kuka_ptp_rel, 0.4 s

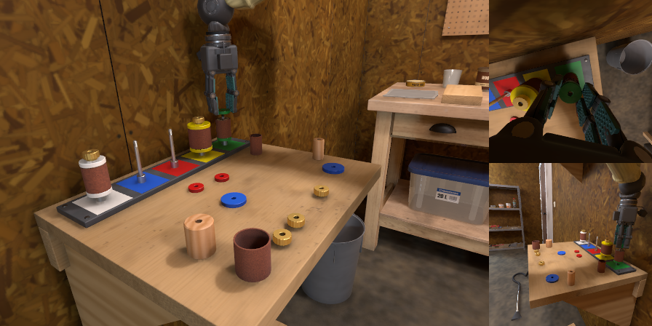R joints 132 40 16 70 -42 -67 54, 848 -587 1000, 0 0 -100, -82 -57 -1, 37. Torso joints 603. Base. Camera 631 208 1165, 19 -91 -37, -98 -19 -4

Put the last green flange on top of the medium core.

PTP_REL {A1 -1.12, A2 -0.01, A3 -0.15, A4 0.11, A5 0.12, A6 1.27, A7 -0.05}
GRIP(27.3)
